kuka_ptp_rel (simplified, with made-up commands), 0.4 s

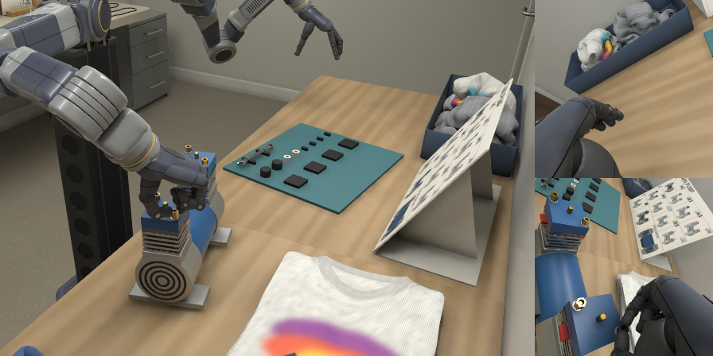R joints 72 88 -82 48 120 -90 -82, 480 -499 977, 0 0 -100, 50 86 0, 1, tips 18 35 106, 18 57 108, 7 45 69, -10 41 63, -22 41 56. L joints 92 47 -51 116 50 -98 5, 374 447 975, 0 0 -100, -97 -26 0, 96, tips 15 12 123, 21 -106 124, 4 -106 125, -13 -107 122, -28 -104 102. Torso joints 552. Base. Camera 857 -1070 1425, -33 81 -49, 91 40 5

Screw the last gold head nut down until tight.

R: GRIP(3.5)
R: SET_thumb({thumb_x -9.0, thumb_y 0.0, thumb_z 0.0})
R: SET_index({index_x 8.2, index_y 0.0, index_z 0.0})
